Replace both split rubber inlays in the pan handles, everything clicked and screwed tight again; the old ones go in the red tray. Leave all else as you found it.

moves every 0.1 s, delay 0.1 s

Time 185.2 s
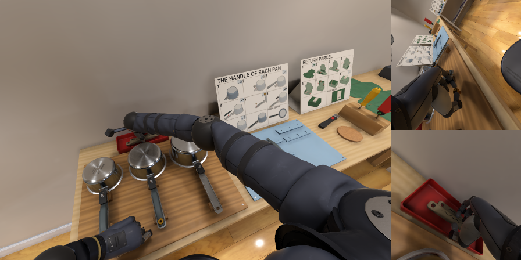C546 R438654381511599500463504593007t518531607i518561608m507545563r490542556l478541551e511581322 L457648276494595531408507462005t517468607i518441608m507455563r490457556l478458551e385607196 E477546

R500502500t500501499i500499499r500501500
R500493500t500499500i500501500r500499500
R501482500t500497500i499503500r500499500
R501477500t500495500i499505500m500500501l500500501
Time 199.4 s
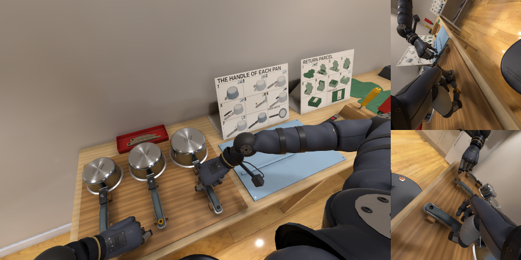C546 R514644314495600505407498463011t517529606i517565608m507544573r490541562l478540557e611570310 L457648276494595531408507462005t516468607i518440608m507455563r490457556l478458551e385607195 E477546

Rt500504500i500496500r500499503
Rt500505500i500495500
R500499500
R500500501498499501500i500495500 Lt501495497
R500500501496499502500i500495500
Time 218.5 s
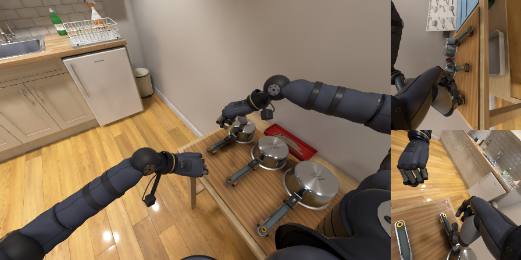C546 R535614357500600500405500530007t517531607i518563608m507544574r490540566l478539559e619558302 L502633326517582555402507519000t518463607i519444608m506457574r490460566l479461560e409608262 E477546

L501500501 B500500434
R501500499500501500500 B500500428
B500500423
B500500420
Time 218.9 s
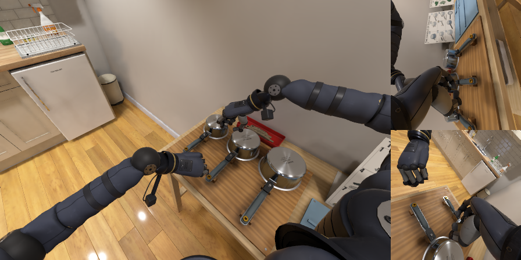C546 R535614357500600500405500531007t517531607i518563608m507544574r490540566l478539559e619558301 L502633326517582555402507519000t518463607i519444608m506457574r490460566l479461560e409608261 E477546

B500500420
B500500420
B500500422
B500500426
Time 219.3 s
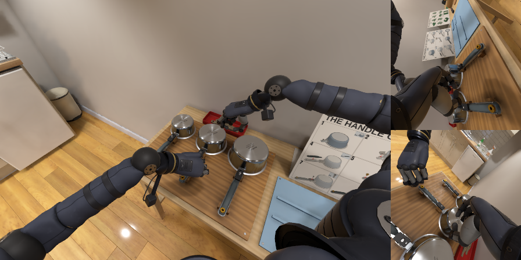C546 R535614357500600500405500531007t517531607i518563608m507544574r490540566l478539559e619558301 L502633326517582555402507519000t518463607i519444608m506457574r490460566l479461560e409608262 E477546

B500500431
B500500438
B500500446
B500500455
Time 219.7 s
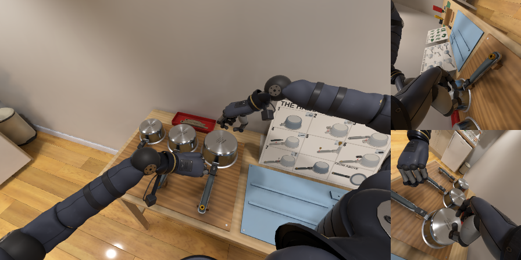C546 R535614357499600500405499531007t517531607i518563608m507544574r490540566l478539559e619558301 L502633327517582555402507519000t518463607i519444608m506457574r490460566l479461560e409608262 E477546

R498499500 L499500499 B500500465
B500500476
L498500500 B500500487
R498500500500499500500
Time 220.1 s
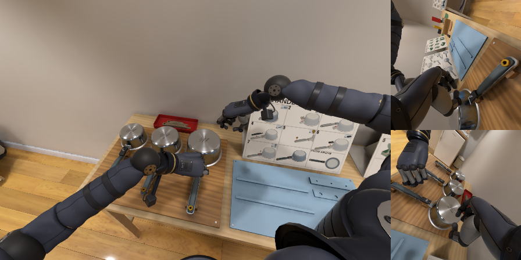C546 R535614357499600500405499531007t517531607i518563608m507544574r490540566l478539559e619558302 L502633326517582555402507519000t518463607i519444608m506457574r490460566l479461560e409608262 E477546

hold
hold
hold
hold
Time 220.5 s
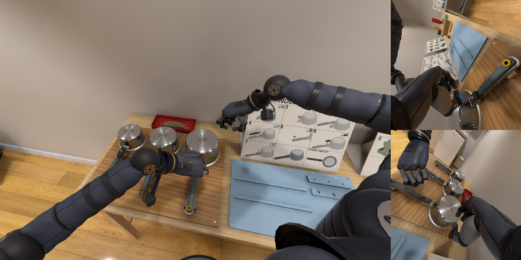C546 R534614357499600500405499530007t517531607i518563608m507544574r490540566l478539559e619558302 L502633326517582555402507519000t518463607i519444608m506457574r490460566l479461560e409608262 E477546

Rt500500501i500501502m499500501
Rt501493509i499510511m499501511r500499505l501499501
Rt501479517i498525517m498510532r499501525l502497513
Rt500465515i501535513m498538547r497527550l499509538
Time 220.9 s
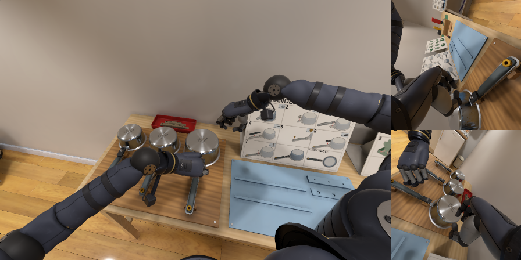C546 R534614357499600500405499530010t518530609i517566612m506543577r490539567l478539560e619558302 L502633327517582555402507519000t518463607i519444608m506457574r490460566l479461560e409608262 E477546

Rt498467507i503528505m498559537r497560549l493541547
Rt498478501i505517500m499552518r499559529l492565528
Rt498490499m500527503r500535507l494554505
Rt498495499i502503499m500510499r501515498l499528493
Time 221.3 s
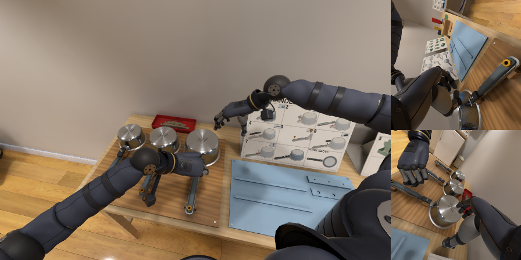C546 R534614357499600500405499530093t517492624i519603625m504597626r487589623l473575610e619558302 L502633327517582555402507519000t518463607i519444608m506457574r490460566l479461560e409608262 E477546

Rr500509498l500509496
Rm500502500
R507498500500502500500t500510501i500493500m500491500r500492500l500496502 L500506500
R519494501500507500500t500512501i500490500m500487500r500488500l501491505 L500516501
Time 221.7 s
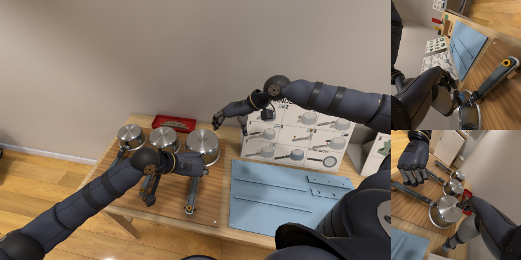C546 R534614357499600500405499530096t515488623i521602625m504607625r488606621l472604602e619558302 L502633327517582555402507519000t518463607i519444608m506457574r490460566l479461560e409608262 E477546

R532489502500512500500t500513501i500490500m500488500r500488500l501490505 L500526501
R542486502500515500500t500506500i500497499r500496500l500495502 L500533501
R548484503500517500500m500499500r500497500l500497501 L500533501
R550483504500518500500t500510500i500495500m500497500 L499526501
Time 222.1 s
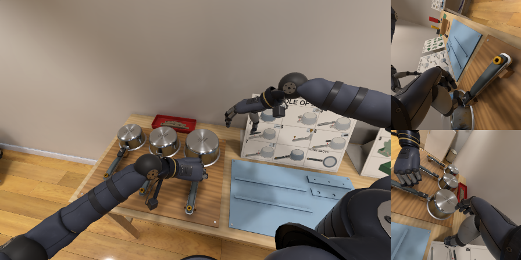C546 R547610358499600500410499544076t515501624i521592625m504593625r488593622l473593608e625556292 L502643327517582555402507519000t518463607i519444608m506457574r490460566l479461560e410611259 E477546

R550483504500519500500t500501500i500498500 L499516500
R551483503500519500500
R551483503500518500500
R551483504500518500500e506499476
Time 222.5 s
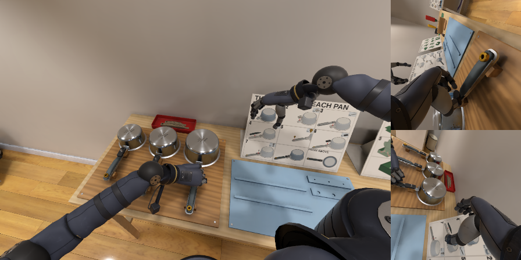C546 R568603359499600501426499567070t515505624i521590625m504591625r488591622l473589609e631553278 L502651327517582555402507519000t518463607i519444608m506457574r490460566l479461560e411614257 E477546

R551484504499519499500e505501477 L500500500
R550485504499519499500e504499479
R550488504500518499500e503499482
R551490503500518500500
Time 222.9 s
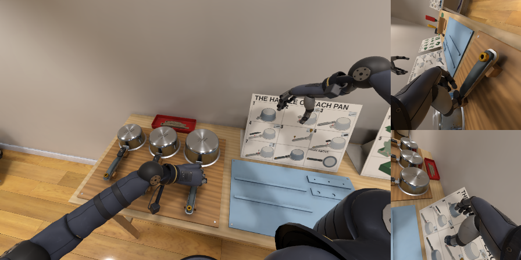C546 R590596361500600500447499585072t515503624i521590625m504590625r488591622l473589609e633553267 L502651327517582555402507519000t518463607i519444608m506457574r490460566l479461560e411614257 E477546

R551492503500519500500
R551495504500519499500
R550498504500518499500
R550499504500518500500
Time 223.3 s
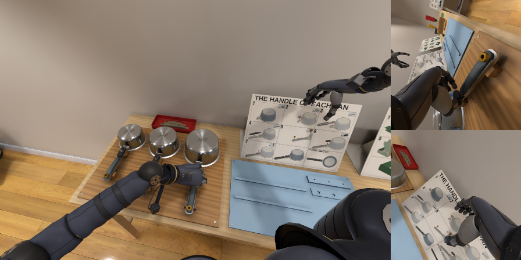C546 R612593363500600500473500596072t515503624i521590625m504590625r488591622l473589609e633552262 L502651327517582555402507519000t518463607i519444608m506457574r490460566l479461560e411614257 E477546

R551499504500518500500e500500498
R551500503500519499500e500500500
R550500503500519499500e500502503
R549500502500518499500e500500506
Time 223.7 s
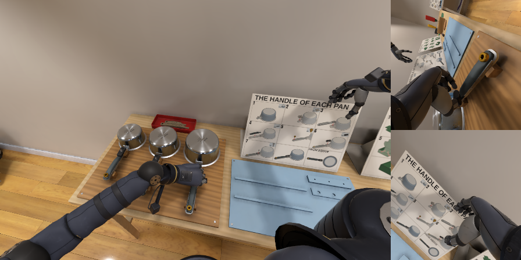C546 R634592364500600500499500600072t515503624i521590625m504590625r488591622l473589609e633551261 L502650327517582555402507519000t518463607i519444608m506457574r490460566l479461560e411614257 E477546

R547500497500518499500
R543500488500519500500
R539500476500519500500
R535499467500519499500
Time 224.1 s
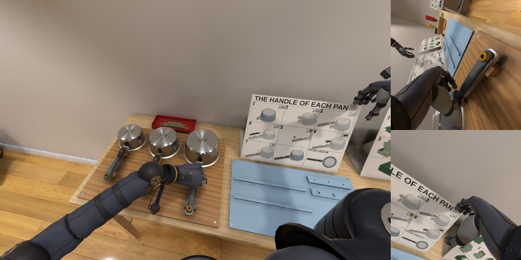C546 R654594362499600500527500596072t515503624i521590625m504590625r488591622l473589609e633551261 L502651327517582555402507519000t518463607i519444608m506457574r490460566l479461560e411614257 E477546

R533500461500518499500
R532502460500518499500
R532504460500518500500
R532505461500519500500
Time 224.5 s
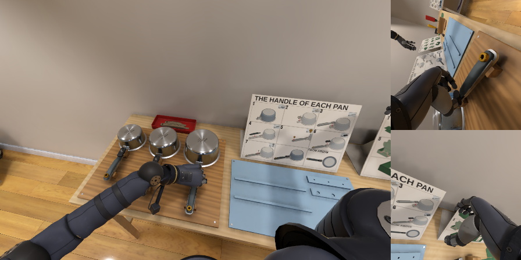C546 R669594347500600500552500585072t515503624i521590625m504590625r488591622l473589609e633549250 L502651327517582555402507519000t518463607i519444608m506457574r490460566l479461560e411614257 E477546

R533504461500519500500
R532504461500518500500e497498482
R532504460500518500500e497500483
R532505460500519500500e497500485
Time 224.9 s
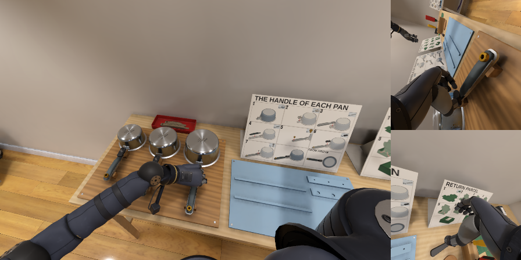C546 R683595331500600500573500568072t515503624i521590625m504590625r488591622l473589609e632547240 L502651327517582555402507519000t518463607i519444608m506457574r490460566l479461560e411614257 E477546

R532505461499519500500
R532505461499518500500
R532504460500518499500
R532504460500519499500
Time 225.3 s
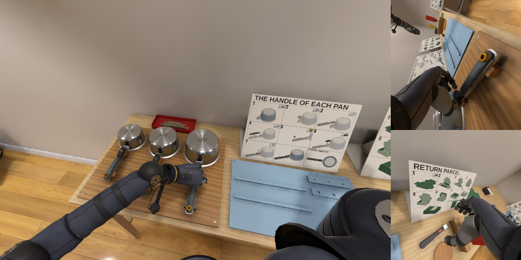C546 R696598314500600500589500545072t515503624i521590625m504590625r488591622l473589609e631546235 L502651327517582555402507519000t518463607i519444608m506457574r490460566l479461560e411614257 E477546

R532504460499519500500
R532504461500518500500
R532505461500518500500
R533505461500519500500
